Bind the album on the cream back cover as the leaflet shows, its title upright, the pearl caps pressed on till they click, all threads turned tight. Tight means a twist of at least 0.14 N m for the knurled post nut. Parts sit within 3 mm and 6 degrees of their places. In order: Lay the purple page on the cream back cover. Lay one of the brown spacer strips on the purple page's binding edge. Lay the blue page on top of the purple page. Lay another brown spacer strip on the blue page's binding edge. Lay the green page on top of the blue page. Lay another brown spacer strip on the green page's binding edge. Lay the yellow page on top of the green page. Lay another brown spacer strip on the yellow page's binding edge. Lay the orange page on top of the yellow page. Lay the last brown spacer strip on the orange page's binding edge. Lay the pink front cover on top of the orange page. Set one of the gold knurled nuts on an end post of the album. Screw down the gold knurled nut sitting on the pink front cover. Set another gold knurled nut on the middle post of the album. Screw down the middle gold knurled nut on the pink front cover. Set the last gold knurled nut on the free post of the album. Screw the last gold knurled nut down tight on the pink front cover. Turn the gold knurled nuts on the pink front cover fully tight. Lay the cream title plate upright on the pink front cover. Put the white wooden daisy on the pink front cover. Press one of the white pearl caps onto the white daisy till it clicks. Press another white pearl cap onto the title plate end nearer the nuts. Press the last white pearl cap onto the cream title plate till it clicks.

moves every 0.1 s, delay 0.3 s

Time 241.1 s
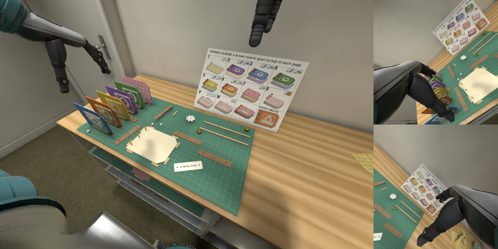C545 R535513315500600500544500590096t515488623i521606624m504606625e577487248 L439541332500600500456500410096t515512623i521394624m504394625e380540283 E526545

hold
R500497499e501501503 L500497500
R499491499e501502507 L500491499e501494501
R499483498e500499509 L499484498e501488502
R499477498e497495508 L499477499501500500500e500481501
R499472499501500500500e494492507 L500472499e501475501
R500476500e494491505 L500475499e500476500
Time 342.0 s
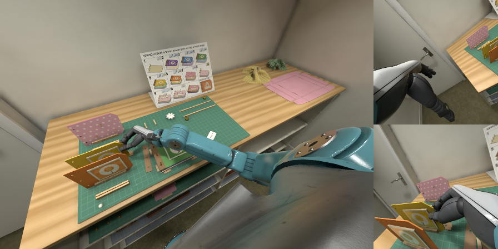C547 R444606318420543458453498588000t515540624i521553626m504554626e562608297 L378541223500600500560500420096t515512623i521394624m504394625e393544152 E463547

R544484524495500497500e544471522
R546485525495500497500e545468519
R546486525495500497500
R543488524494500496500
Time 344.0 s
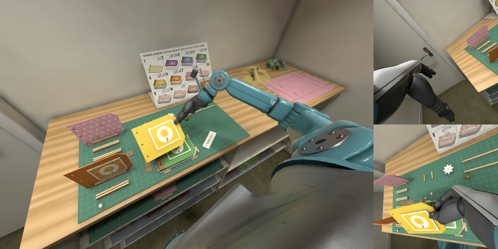C547 R494597340436531430478580555000t515542624i521552626m506553625e592574319 L378541223500600500560500420096t515512623i521394624m504394625e392544152 E463547

R509514501484501490500
R509515502484501490500
R509516502485501490500
R509516501485501490500
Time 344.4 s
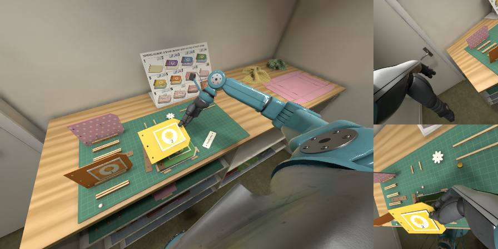C547 R498601340439524425490592538000t515542624i521552626m506553625e588575321 L378541223500600500560500420096t515512623i521394624m504394625e392544152 E463547

R509515501485501491500
R507511500489500493500
R503505500
R501501500499500499500
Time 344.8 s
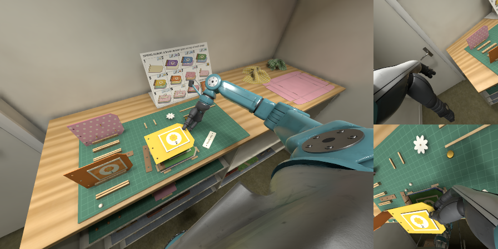C547 R503608341440513421506599512000t515542624i521552626m506553625e583577323 L378541223500600500560500420096t515512623i521394624m504394625e392544152 E463547

R500500500
hold
Rt506531483
hold
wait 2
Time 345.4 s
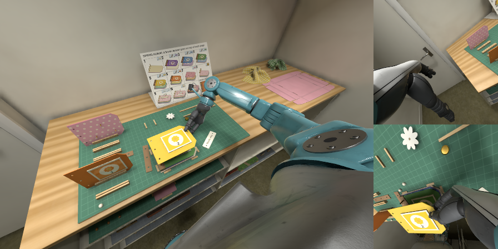C547 R504610341441510420511599505000t515542624i521552626m506553625e580578324 L378541223500600500560500420096t515512623i521394624m504394625e392544152 E463547

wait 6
R500503501503501498500
R500506502505501496500
R500507502505502495500
R500506501505502495500
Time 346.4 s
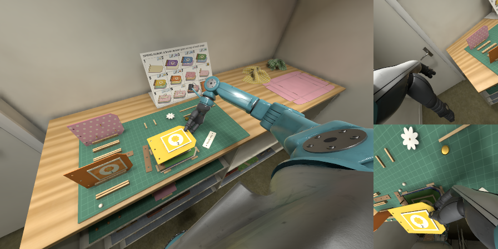C547 R504610341441510420510599505000t516542624i521552626m506553625e580578324 L378541223500600500560500420096t515512623i521394624m504394625e392544152 E463547

R500504500503501496500
hold
hold
hold
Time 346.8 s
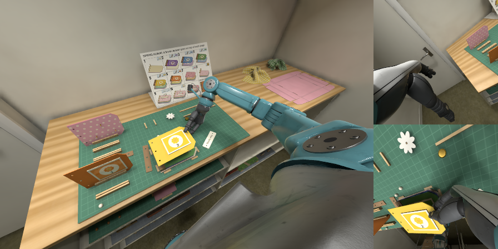C547 R504613342440520423517598512000t516542624i521552626m506553625e581577324 L378541223500600500560500420096t515512623i521394624m504394625e392544152 E463547

hold
R499503500
R499505500501499501500
R500507500
R500507500501500499500
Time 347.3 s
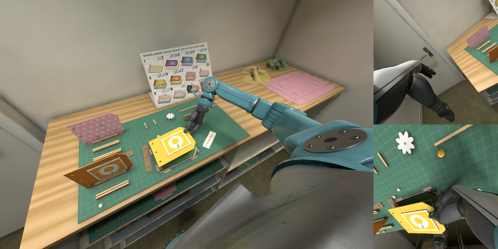C547 R504613342440522423519597513000t516542624i521552626m506553625e581577324 L378541223500600500560500420096t515512623i521394624m504394625e392544152 E463547

R500508500503500497500
R499508500507500495500
R499504499510499492500
R499500499512499490500
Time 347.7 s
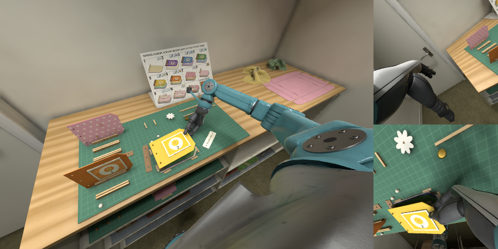C547 R504617342441524423519597515000t516542624i521552626m506553625e580578324 L378541223500600500560500420096t515512623i521394624m504394625e392544152 E463547

R499499499513499489500
R499500499513499490500
R499501499512499491500
R499502499511499492500
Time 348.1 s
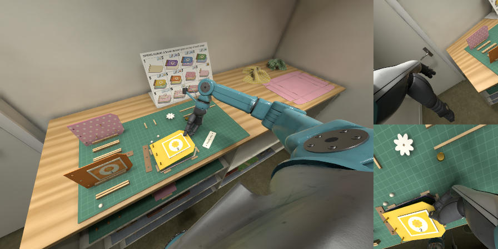C547 R503619342446542427530591529000t516542623i521552626m506553625e581576324 L378541223500600500560500420096t515512623i521394624m504394625e392544152 E463547

R500502499508500495500
R500502499
hold
hold
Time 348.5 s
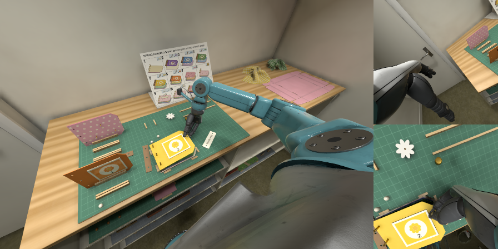C547 R503619342452559435540581543000t516541624i521552626m506553626e580574326 L378541223500600500560500420096t515512623i521394624m504394625e392544152 E463547

Rt503517493i499487495m499493497
R500501500t501500500i500499500m500499500
R500500500t500499500i500501500m500501500
R501499501t500498500i500500499m501502499
R504499503501499499500t500498500i500501499m500502499
R507500506t500498500m500502500
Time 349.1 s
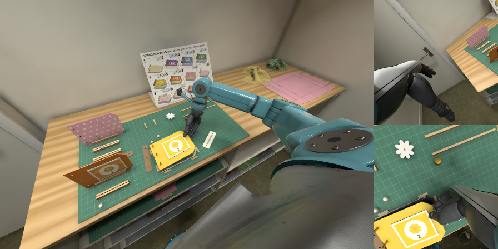C547 R504620342452559435540580544000t516540624i521554626m506553627e580574326 L378541223500600500560500420096t515512623i521394624m504394625e392544152 E463547

R508500507501499500500i500502500m500502500
R508499507501498501500
R506495506503492503500t500501500
R504492504505486504500i500501500m500501500
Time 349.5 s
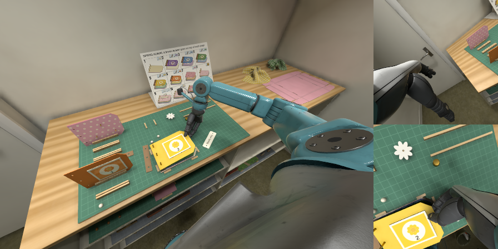C547 R505619343453561436541579545003t516537624i521556626m506556626e581574326 L378541223500600500560500420096t515512623i521394624m504394625e392544152 E463547

R502490503506484505500t499500500m499500500
R501490502506483506500m498500499
R500490502506483506500
R500490502506483506500i500499500
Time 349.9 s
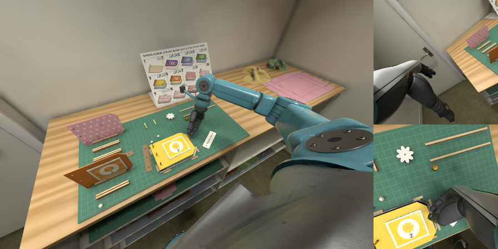C547 R508618345458562433532579553005t516538624i521557626m507557626e583572326 L378541223500600500560500420096t515512623i521394624m504394625e392544152 E463547

R501490502506483506500t500499500
R501490502506483506500
R501490502506484506500
R501490502506484506500
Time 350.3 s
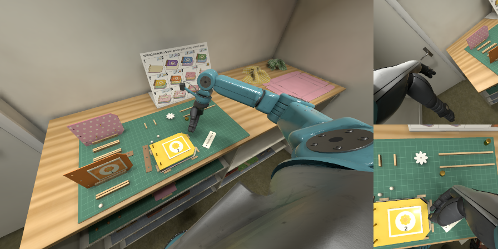C547 R509613346470565430511575565005t515537624i521558626m505557625e584570326 L378541223500600500560500420096t515512623i521394624m504394625e392544152 E463547

R501490501506484505500
R501491501505486505500
R500495501503491503500
hold
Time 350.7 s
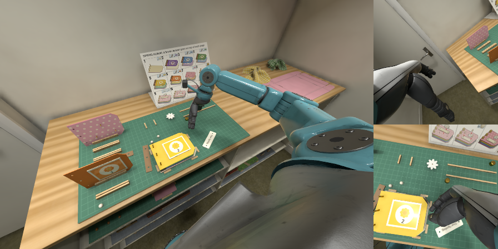C547 R510609347481569430487569572006t515536624i521557626m505557625e585568326 L378541223500600500560500420096t515512623i521394624m504394625e392544152 E463547

R500500500
hold
Rt500497500i500503499m500503500
Rt500492500i500509499m500508500
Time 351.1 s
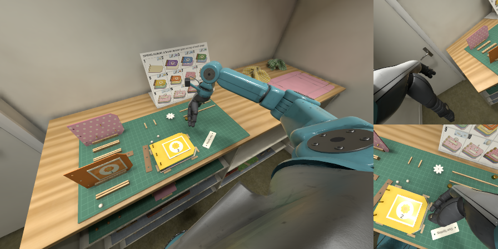C547 R510607347488572432474564572006t515536624i521557626m505557625e585568327 L378541223500600500560500420096t515512623i521394624m504394625e392544152 E463547

Rt500487500i500514500m500513500
Rt500483500i500517500m500516500
Rt500482500i500517500m500517500
Rt500482500i500517500m500518500
Rt500482500i500517500m500518500
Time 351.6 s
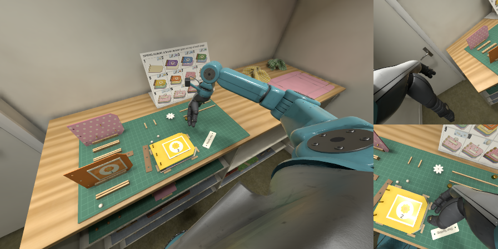C547 R510607347488572432474564572021t515529624i521565625m505565625e585567326 L378541223500600500560500420096t515512623i521394624m504394625e392544152 E463547

Rt500482500i500517500m500517500
Rt500483499i500516499m500517500
Rt500487499i500511499m500513500
Ri500506499
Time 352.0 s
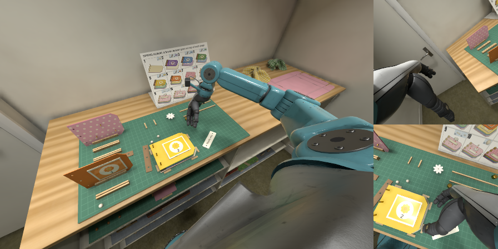C547 R510607347488572432474564572066t515506624i521588625m504588625e585567326 L378541223500600500560500420096t515512623i521394624m504394625e392544152 E463547

hold
Ri500501500
hold
hold
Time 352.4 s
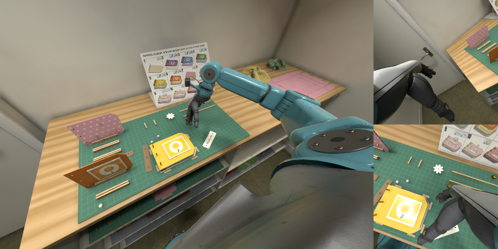C547 R510607347488572432474564572096t515489623i521605624m504606625e585567326 L378541223500600500560500420096t515512623i521394624m504394625e392544152 E463547

hold
R499500498t500503501i500497501m500497500
R493500489503499499500
R486501479506498498500
R479502468508498498500
R475502460510497497500
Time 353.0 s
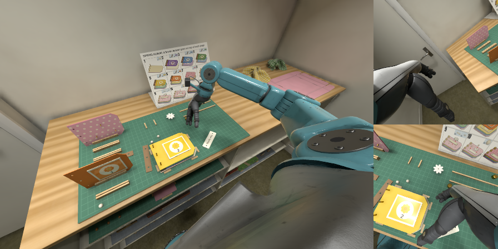C547 R510607347488572432474564572096t515488623i521605624m504606625e585567326 L378541223500600500560500420096t515512623i521394624m504394625e392544152 E463547

R472501457510497497500
R471501457510497497500
R472502457510497497500e466513505
R472502456510497498500e460512505
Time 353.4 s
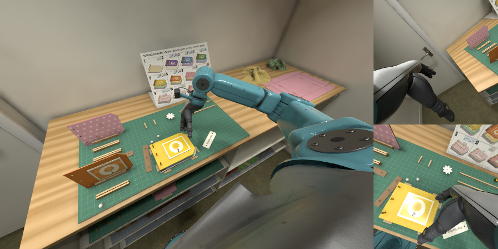C547 R502608335493580440474556578096t515491624i521603625m504604625e582570327 L378541223500600500560500420096t515512623i521394624m504394625e392544152 E463547

R472501456510497498500e455504507
R472501456509497497500e449495509
R472501457509496497500e443487508
R472503457510496497500e438484504
